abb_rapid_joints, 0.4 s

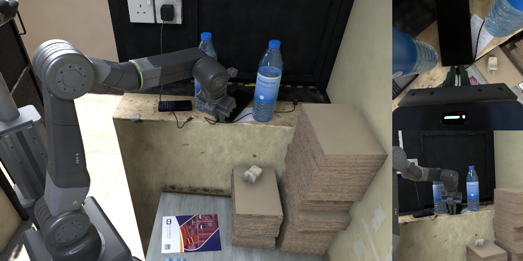R joints -88 23 74 13 62 -20, 95 553 395, -18 36 -91, 96 26 -9, 11. Torso joints 471. Camera 680 -18 1013, -60 48 -64, 63 78 -1
MoveAbsJ [-88.4,23.1,73.7,12.7,62.4,-19.7], vmax, fine, tool0;
g_MoveTo 10.6;
Set_torso [471.4];

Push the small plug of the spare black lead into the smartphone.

MoveAbsJ [-89.3,24.7,70.5,10.1,67.8,-17.4], vmax, fine, tool0;
g_MoveTo 21.6;
